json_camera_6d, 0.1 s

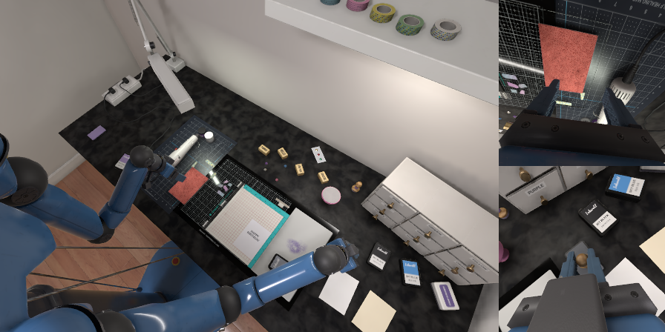R 360 302 850, 63 16 76, 35 81 -47, 21. L -313 30 1024, 22 28 93, -78 -52 34, 76. Camera 985, -6 -48 -88
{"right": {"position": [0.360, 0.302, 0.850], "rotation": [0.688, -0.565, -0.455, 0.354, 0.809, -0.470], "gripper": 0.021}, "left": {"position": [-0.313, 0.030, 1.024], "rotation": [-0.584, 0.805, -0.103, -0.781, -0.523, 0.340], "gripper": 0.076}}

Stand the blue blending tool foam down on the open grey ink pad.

{"right": {"position": [0.361, 0.305, 0.856], "rotation": [0.688, -0.565, -0.456, 0.353, 0.809, -0.470], "gripper": 0.015}, "left": {"position": [-0.313, 0.031, 1.023], "rotation": [-0.584, 0.805, -0.103, -0.781, -0.523, 0.340], "gripper": 0.076}}
